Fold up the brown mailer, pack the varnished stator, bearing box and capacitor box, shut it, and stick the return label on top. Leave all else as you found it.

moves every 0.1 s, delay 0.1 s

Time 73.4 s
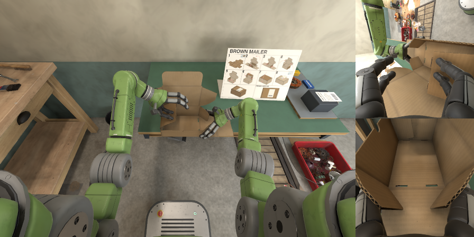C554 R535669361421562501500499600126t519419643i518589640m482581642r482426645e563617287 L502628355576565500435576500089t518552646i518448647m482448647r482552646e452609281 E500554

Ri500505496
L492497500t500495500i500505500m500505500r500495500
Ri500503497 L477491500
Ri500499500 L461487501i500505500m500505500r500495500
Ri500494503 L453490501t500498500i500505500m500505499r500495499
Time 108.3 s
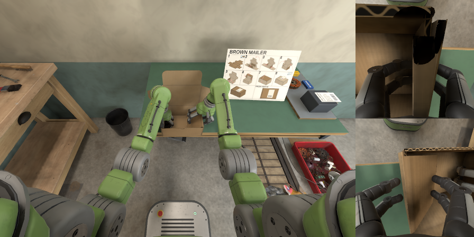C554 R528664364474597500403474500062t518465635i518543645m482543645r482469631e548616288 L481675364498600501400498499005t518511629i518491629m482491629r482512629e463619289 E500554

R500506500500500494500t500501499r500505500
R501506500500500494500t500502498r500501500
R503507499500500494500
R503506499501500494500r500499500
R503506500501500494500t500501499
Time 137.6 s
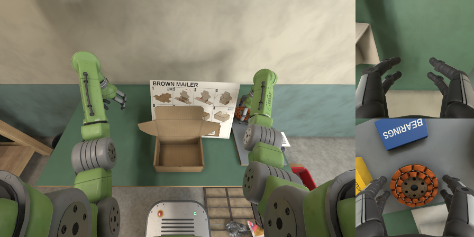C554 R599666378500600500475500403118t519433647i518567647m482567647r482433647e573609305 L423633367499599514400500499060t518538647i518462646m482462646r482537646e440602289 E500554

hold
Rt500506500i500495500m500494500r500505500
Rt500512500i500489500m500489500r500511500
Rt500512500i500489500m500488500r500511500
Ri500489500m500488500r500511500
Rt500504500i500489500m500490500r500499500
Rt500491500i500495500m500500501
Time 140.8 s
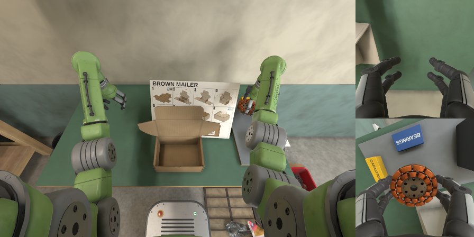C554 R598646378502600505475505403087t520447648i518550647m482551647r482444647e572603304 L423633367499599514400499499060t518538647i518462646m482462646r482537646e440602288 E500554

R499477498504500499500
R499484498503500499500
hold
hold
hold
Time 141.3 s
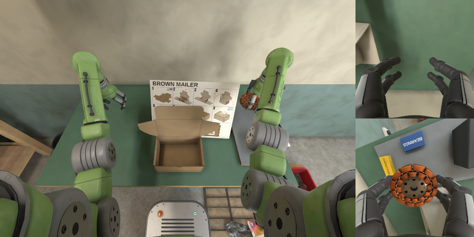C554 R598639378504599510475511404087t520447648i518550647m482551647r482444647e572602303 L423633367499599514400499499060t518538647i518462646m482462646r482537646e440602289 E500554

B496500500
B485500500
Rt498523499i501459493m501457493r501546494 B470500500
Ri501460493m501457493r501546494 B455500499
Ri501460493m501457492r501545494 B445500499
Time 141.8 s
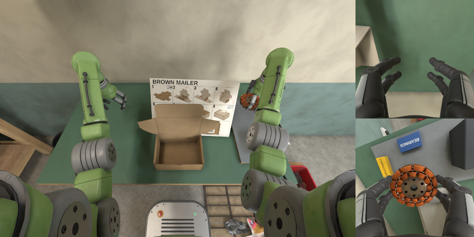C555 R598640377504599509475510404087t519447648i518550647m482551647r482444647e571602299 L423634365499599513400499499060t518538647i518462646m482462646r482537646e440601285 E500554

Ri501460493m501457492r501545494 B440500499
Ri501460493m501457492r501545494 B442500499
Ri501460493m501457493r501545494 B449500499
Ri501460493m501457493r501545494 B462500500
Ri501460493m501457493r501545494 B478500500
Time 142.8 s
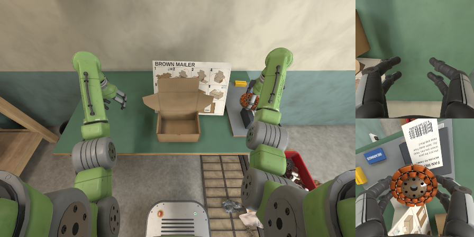C554 R598640378504599510475510404087t519447648i518550647m482551647r482444647e572602302 L423634366499599514400499499060t518538647i518462646m482462646r482537646e440602288 E500554

Ri501460493m501457493r501545494
R500496497i501460493m501457493r501545494
Ri501460493m501457493r501545494
Ri501460493m501457492r501545494
Ri502460493m501457492r502545494
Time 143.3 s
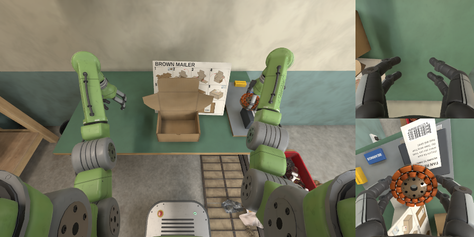C554 R599639378504599510475511404087t519447648i518550647m482551647r482444647e572602303 L423633367499599514400499499060t518538647i518462646m482462646r482537646e440602289 E500554

R498497497501501500500i502460493m502457493r502545494
R493496486502509501500i502460493m502457493r502545494
R485497475504518502500i502460493m502457493r502545494
R477498469506523503500i502460493m502457493r502546494
R471498469506525503500i502460493m502457493r502546494
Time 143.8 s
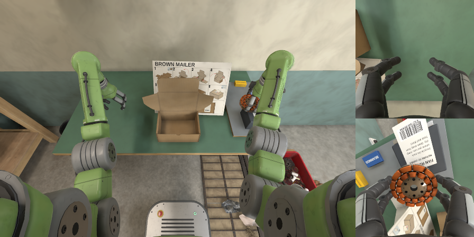C554 R596639374504599513463513408087t519447648i518550647m482551647r482444647e569605298 L423633366499599514400499499060t518538647i518462646m482462646r482537646e440602288 E500554

R468498470505525503500i502460493m502457493r502546494
R464499471503525504500i502460493m502457493r502546494
R459501471498527505500i502460493m502457493r502546494
R452501470492530506500i502460493m502457493r502546494
R446501472489531507500i502460493m502457493r502546494
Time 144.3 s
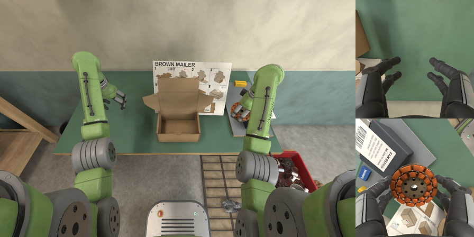C554 R577639358506599516423515438087t519447648i518550647m482551647r482444647e557609278 L423633367499599514400500499060t518538647i518462646m482462646r482537646e440602289 E500554

R441501475489531507500i502460493m502457493r502546494e483481492
R438500484493527507500i502460493m502457493r502546494e484491498
R438499495498522506500i502460493m502457492r502545494e484499502
R437499504502519505500i502460493m502457492r502545494e483501503
R436499508504516504500i502460493m502457492r502545494e482502505
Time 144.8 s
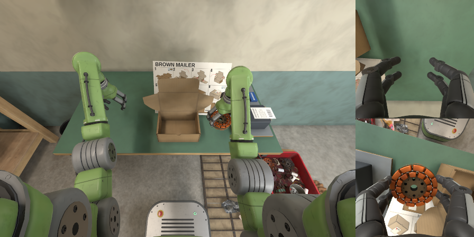C554 R547640350500600504402501480087t519447648i518550647m482551647r482444647e549606276 L423633367499599514400500499060t518538647i518462646m482462646r482537646e441602289 E500554

R440498509504513503500i502460493m502457492r502545494e482502508 Le500499502
R445498508504511502500i502460493m502457492r502545494e482499508
R452499506501507501500i502460493m502457492r502545494
R456501504497503501500i502460493m502457492r502545494
R461503503496501500500i502460493m502457492r502545494
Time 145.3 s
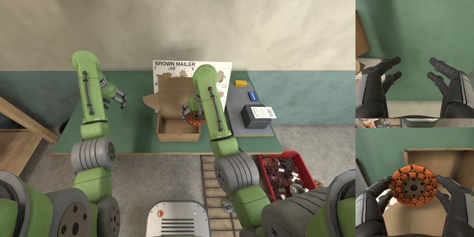C554 R519640355499600508400499499087t519447648i518550647m482551647r482444647e539603280 L423633367499599514400500499060t518538647i518462646m482462646r482537646e441601289 E500554

R464504503495500500500i502460493m502457492r502545494
R470505502496500500500i502460493m502457492r502545494
R477505501496499500500i502460493m502457492r502545494
R487503499i502460493m502457492r502545494
R496499499500500500500i502460493m502457493r502545494
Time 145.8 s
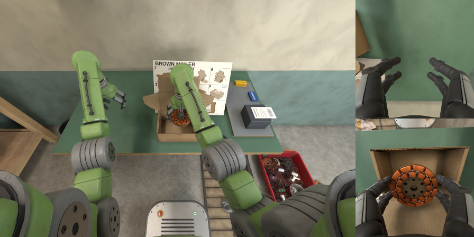C554 R504644356500600500400500499087t519447648i518550647m482551647r482444647e533600287 L423633367500599514400500499060t518538647i518462646m482462646r482537646e441601289 E500554

Ri502460493m502457492r502545494
Ri502460493m502457492r502545494
R501498498i502460493m502457492r502545494
Ri502460493m502457492r502545494
R500507499i502460493m502457492r502545494
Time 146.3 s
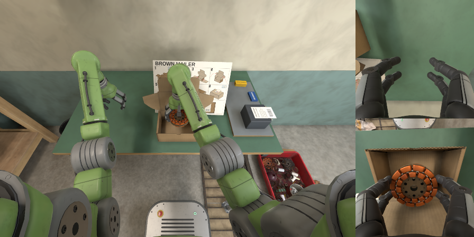C554 R503644356500600500400500499087t519447648i518550647m482551647r482444647e532600287 L423633367500599514400500499060t518538647i518462646m482462646r482537646e441601289 E500554

R499525500i502460493m502457492r502545494
R499539499i502460493m502457493r502545494
R500540499i502460493m502457493r502545494
R500534499i502460493m502457492r502545494
R500526499i502460493m502457492r502545494
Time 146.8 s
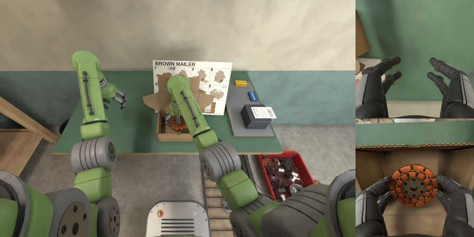C554 R502660356500600500400500499087t519447648i518550647m482551647r482444647e533609286 L423633367500599514400500499060t518538647i518462646m482462646r482537646e441601289 E500554

R500518499i502460493m502457492r502545494
R500512499i502460493m502457492r502545494
R500507499i502460493m502457492r502545494
R501504499i502460493m502457492r502545494
R501501499i502460493m502457492r502545494
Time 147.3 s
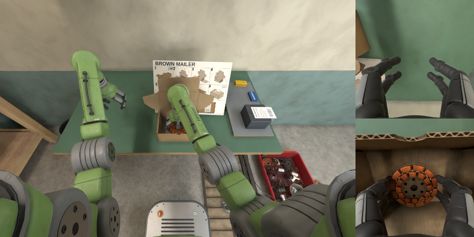C554 R502668356500600500400500499087t519447648i518550647m482551647r482444647e533612285 L423633367500599514400500499060t518538647i518462646m482462646r482537646e441601289 E500554

Ri502460493m502457493r502545494
Ri502460493m502457493r502546494
Ri502460493m502457492r502545494
Ri502460493m502457492r502545494
R501498499i502460493m502457493r502546494
Ri502460493m502457493r502546494
Ri502460493m502457492r502545494
Ri502460493m502457492r502545494
Ri502460493m502457493r502545494
Ri502460493m502457493r502545494
Ri502460493m502457493r502545494
Ri502460493m502457492r502545494
R501499499t499517500i502469496m502467496r502535497
Rt500506500i501489500m501489500r501512501
Rt500499500i500501500m500501500r500499500
Rt500499500i500501500m500501500r500499500
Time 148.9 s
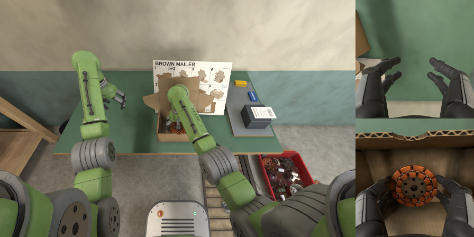C554 R502668357500600500400500499091t519445647i518552647m482553647r482442647e533612286 L423633367500599514400500499060t518538647i518462646m482462646r482537646e441601289 E500554

Rt500498500i500501500m500501500r500499500
Rt500498500i500502500m500501500r500498500
Rt500494500i500507500m500506500r500495500
Ri500509500m500509500r500494500
Rt499497499i500507500m500506500r500496500
Ri500503500r500501500
Rr500503500
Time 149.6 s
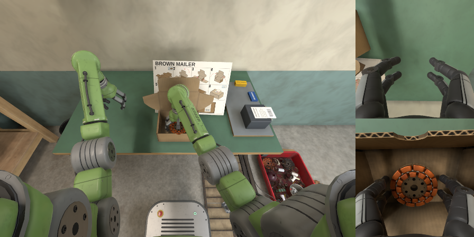C554 R502668357500600500400500499106t518439647i518561647m482561647r482437647e533612286 L423633367500599514400500499060t518538647i518462646m482462646r482537646e441601289 E500554

hold
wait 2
R501496498
R501488498
R501478498
R501472498502500501500
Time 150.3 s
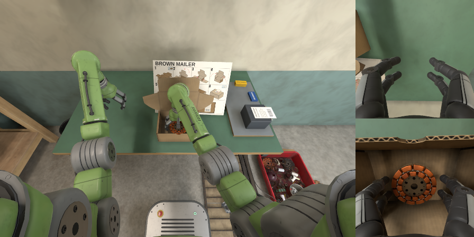C554 R502664356500600501400500499106t518439646i518561647m482561647r482439647e533611285 L423633367500599514400500499060t518538647i518462646m482462646r482537646e441601289 E500554

R502468496505500502500
R505464494506500503500
R507460493506500503500
R507464494504500502500
R505473495503500501500
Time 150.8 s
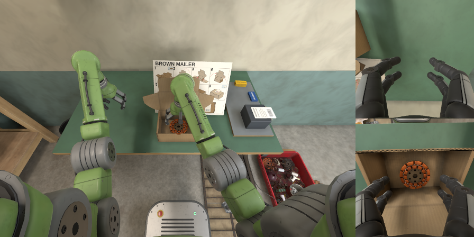C554 R504646354496599510400496499106t518439646i518561647m482561647r482439647e536606280 L423633367500599514400500499060t518538647i518462646m482462646r482537646e441601289 E500554

R503485497
hold
R501499499
hold
hold
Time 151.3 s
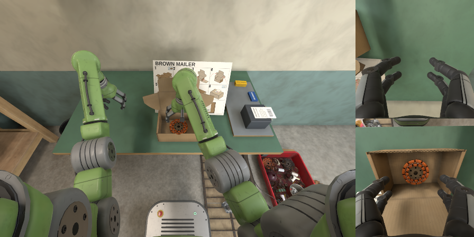C554 R505642354496599511400496499106t518439646i518561647m482561647r482439647e536605279 L423633367500599514400500499060t518538647i518462646m482462646r482537646e441601289 E500554

hold
hold
R502500499
hold
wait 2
R520497494499500500500t500505500i500496500m500495500r500505500
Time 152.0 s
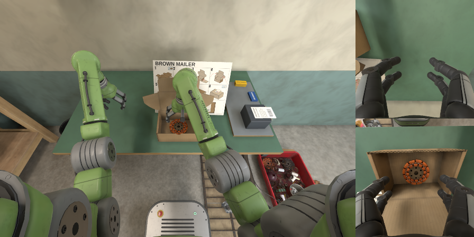C554 R505642354496599511400496499106t518439646i518561647m482561647r482439647e536605279 L423633367500599514400500499060t518538647i518462646m482462646r482537646e441601289 E500554

R541496490497500499500t500511500i500490500m500490500r500511500e515502491
R553495489496500499500t500511500i500489500m500489500r500512500e518504492
R554496491496500498500t500508500i500489500m500489500r500512500e517502495
R555496494496500498500t500504500i500489500m500489500r500512500e516499497
R556497496496500498500t500504500i500489500m500489500r500512500e516499500
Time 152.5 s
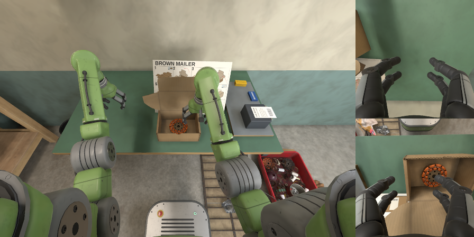C554 R529640350497600506400497499079t518452646i518547647m482546647r482455647e544605275 L423632367500599514400500499060t518538647i518462646m482462646r482537646e441601289 E500554

R557497498496500498500t500505500i500490500m500495500r500505500e516499504
R558498499497500498500t500507500i500495500m500495500r500505500
R560498500498500497500t500508500i500497500m500496500
R561499501501500497500t500501500i500493499m500492499r500508499
R564499505504500496500t500509499i500481496m500480496r500519497
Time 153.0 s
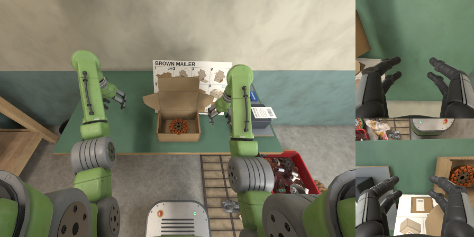C554 R558640350500600502400500499060t518460646i518537647m482537647r482464646e553605277 L423632367500599514400500499060t518538647i518462646m482462646r482537646e441601289 E500554

R567500509506500496500t500502500i500498500m500498500r500502500e520508507
R568499513507500496500t500502500i500506501m500506501r500494501e522503509
R568499516507500496500
R566499517508500495500
R562499516508500495500
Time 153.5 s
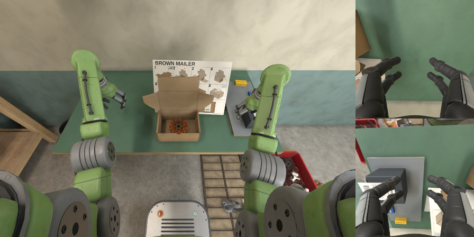C554 R593639357505599513400505499057t518463646i518536647m482536647r482464647e565607282 L423632367500599514400500499060t518538647i518462646m482462646r482537646e441600289 E500554

R555499514
R550498512501500499500r500499500
R545497510498500500500
R542497509497500500500
R536497509496501500500
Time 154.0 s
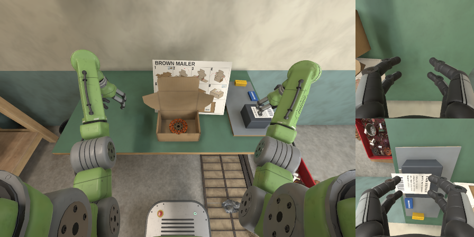C554 R618639363506599513400506499057t518463646i518537647m482537647r482463647e578603292 L423632367499599514400500499060t518538647i518462646m482462646r482537646e440600289 E500554

R530497507496501500500
R517497504498500500500
hold
hold
hold
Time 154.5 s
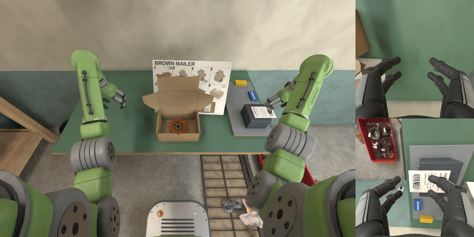C554 R626638365505599509400505499057t518463646i518537647m482537647r482463647e583598297 L423632367499599514400499499060t518538647i518462646m482462646r482537646e440600289 E500554

hold
hold
R498500500
hold
R498499500
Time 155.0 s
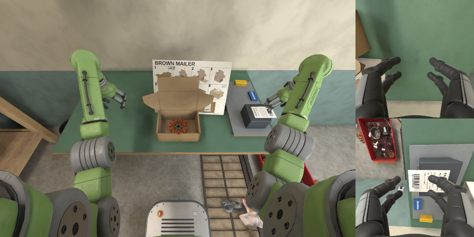C554 R626639365505599509400506499057t518463646i518537647m482537647r482463647e583598297 L423632367499599514400499499060t518538647i518462646m482462646r482537646e440600289 E500554

hold
hold
hold
B505500500
B513500500
B524500500
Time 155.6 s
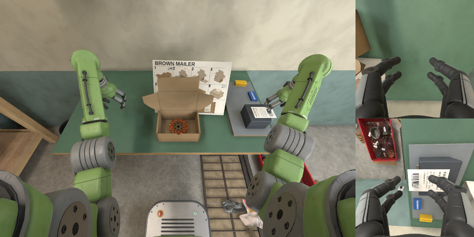C554 R626638366505599509400506499057t518463646i518537647m482537647r482463647e583598299 L423631368499599515400499499060t518538647i518462646m482462646r482537646e440601291 E500554

B533500500
B542499500
B548499500
B552499500
B552500500
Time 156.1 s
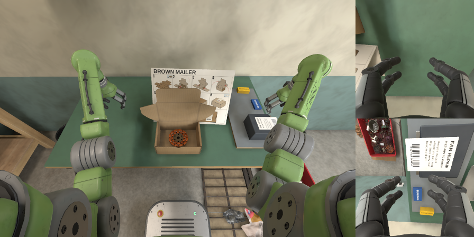C554 R626639366505599509400506499057t518463646i518537647m482537647r482463647e583598297 L423632367499599514400499499060t518538647i518462646m482462646r482537646e440600289 E500554

B552500500
B549500500
B544500500
B536500500
B527499500
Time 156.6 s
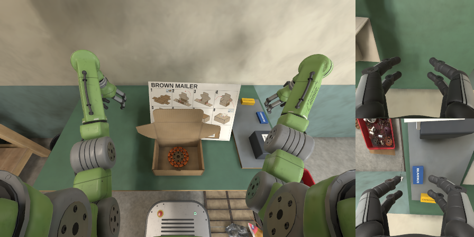C554 R626639365506599509400506499057t518463646i518537647m482537647r482463647e583598295 L423632366499599514400500499060t518538647i518462646m482462646r482537646e440600287 E500554

B517499500
hold
hold
hold
hold
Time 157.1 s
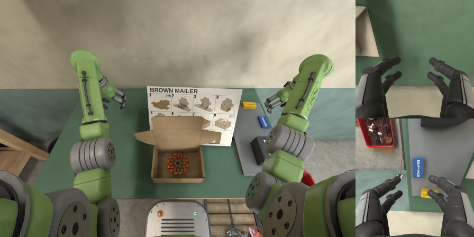C554 R626638365505599509400506499057t518463646i518537647m482537647r482463647e583598297 L423631367499599514400499499060t518538647i518462646m482462646r482537646e440600289 E500554

hold
hold
hold
hold
hold
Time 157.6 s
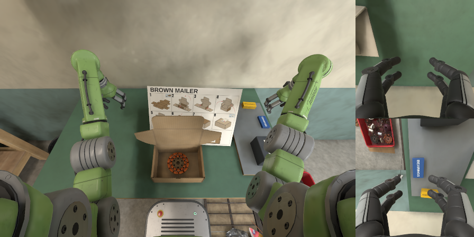C554 R626639365505599509400506499057t518463646i518537647m482537647r482463647e583598296 L423632367499599514400499499060t518538647i518462646m482462646r482537646e440600289 E500554

hold
R499501499
R497513499498500501500
R496525498496500503500
R496531497494500503500
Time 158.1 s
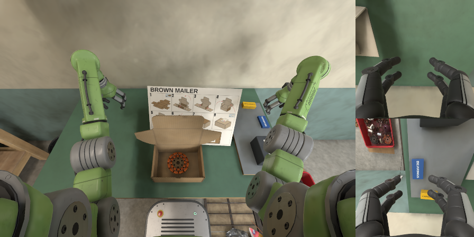C554 R625644365503600506400504499057t518463646i518537647m482537647r482463647e583599297 L423632367499599514400500499060t518538647i518462646m482462646r482537646e440600289 E500554

R497530497495499503500
R497528498496499502500
R499525498498500501500
R499523499
R499522499
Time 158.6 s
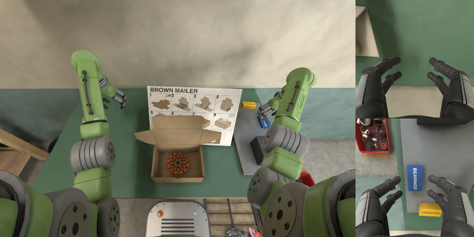C554 R624658364500600499400500498057t518463646i518537647m482537647r482463647e584603299 L423632367499599514400499499060t518538647i518462646m482462646r482537646e440600289 E500554

R499519499
R499516499
R499510499
hold
hold
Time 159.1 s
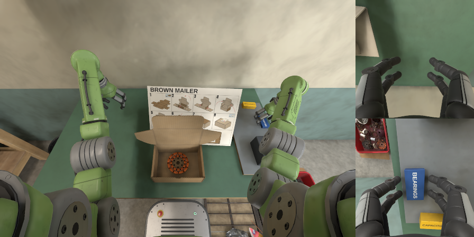C554 R624665365500600500400500498057t518463646i518537647m482537647r482463647e584606299 L423632367499599514400499499060t518538647i518462646m482462646r482537646e440600289 E500554

hold
hold
R500499499
R500499498
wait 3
Rt500505500i500494500m500494500r500506500
Rt500511500i500489500m500489500r500511500
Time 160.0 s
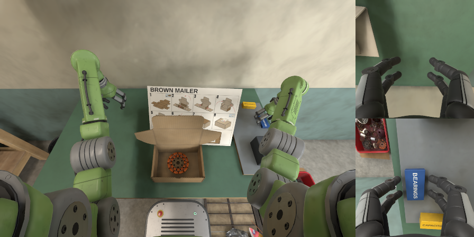C554 R624665364500600500400500498055t518464646i518536647m482536647r482464647e584606298 L423632367499599514400499499060t518538647i518462646m482462646r482537646e440600289 E500554

Rt500512500i500488500m500488500r500512500
Rt500501500i500498500m500498500r500502500
Rt500503499i500493498m500494498r500506498
Rt500509498i500486496m500486496r500513496
Rt500514496i500479493m500480493r500520493
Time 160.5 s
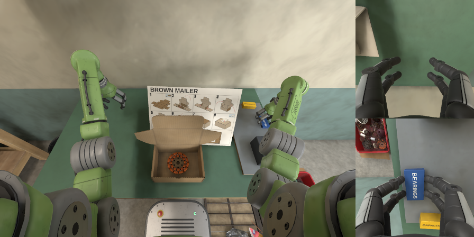C554 R624665364500600500400500498038t518473646i518527646m482527646r482473646e584606298 L423632367499599514400499499060t518538647i518462646m482462646r482537646e440600289 E500554

Ri500481494m500481494r500519494
hold
Rm500482495
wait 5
R500498499
R500494499
R499487499
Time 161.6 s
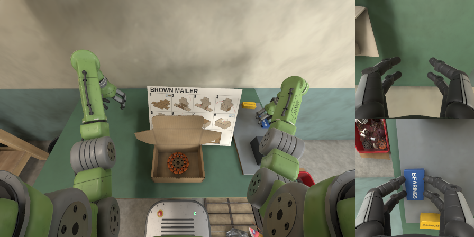C554 R624665364500600500400500498037t518474646i518526646m482526646r482474646e584606298 L423632367499599514400499499060t518538647i518462646m482462646r482537646e440600289 E500554

R499479499
R499471499
R499466498501500500500
R499464498502500499500
R499465498504500498500
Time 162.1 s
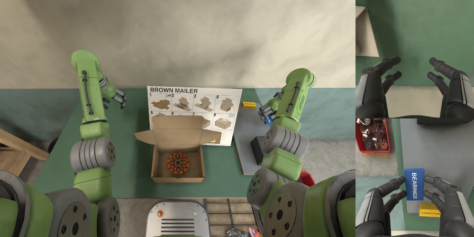C554 R624653364501600501400501498037t518474646i518526646m482526646r482474646e583601298 L423632367499599514400499499060t518538647i518462646m482462646r482537646e440600289 E500554

R499466499505500497500
R499471498504500497500
R499477498503500498500
R499485499502500499500
R500493499
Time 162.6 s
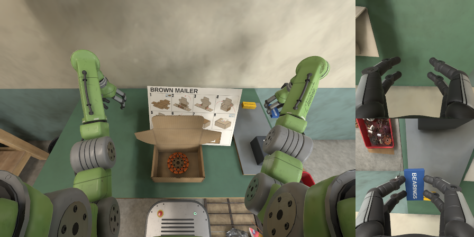C554 R624638364505600508400505499037t518474646i518526646m482526646r482474646e582598296 L423632367499599514400500499060t518538647i518462646m482462646r482537646e440600289 E500554

hold
hold
hold
B497500500
B487500500
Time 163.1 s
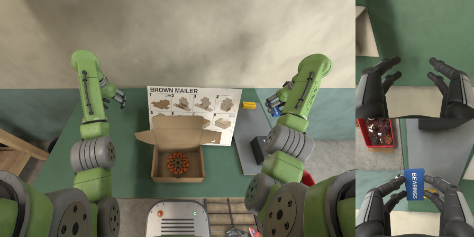C554 R624638364505600508400505498037t518474646i518526646m482526646r482474646e582597295 L423632367499599514400499499060t518538647i518462646m482462646r482537646e440600289 E500554

B472500500
B458500500
B447500500
B439501499
R499498498501500500500 B435501499
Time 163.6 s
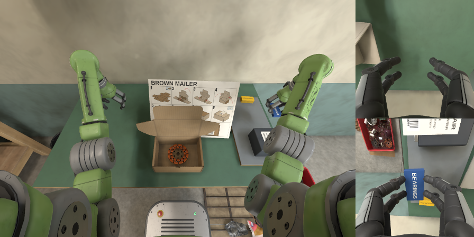C554 R624638363505600508400505498037t518474646i518526646m482526646r482474646e582598291 L423632366499599514400499499060t518538647i518462646m482462646r482537646e440600284 E500554

B436501499
B441500500
B450500500
B462500500
B475500500
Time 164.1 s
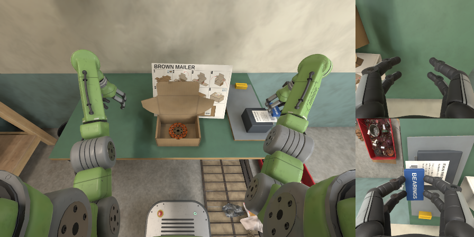C554 R624637365505599509400505498037t518474646i518526646m482526646r482474646e582598296 L423631368499599514400499499060t518538647i518462646m482462646r482537646e440601289 E500554

B489500500
hold
hold
hold
hold
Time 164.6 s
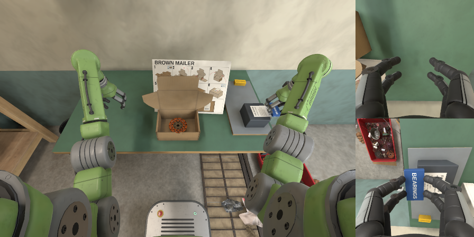C554 R624638365505599509400505498037t518474646i518526646m482526646r482474646e582598295 L423632367499599514400499499060t518538647i518462646m482462646r482537646e440600289 E500554

hold
hold
hold
hold
hold
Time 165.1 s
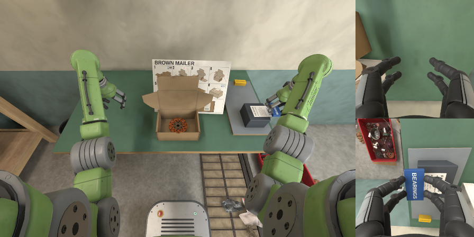C554 R624638365505599509400505498037t518474646i518526646m482526646r482474646e582598296 L423632367499599514400499499060t518538647i518462646m482462646r482537646e440600289 E500554

R497499498
R484498491502500500500
R468498484504500499500
R458499482505500499500
R454499483504500499500
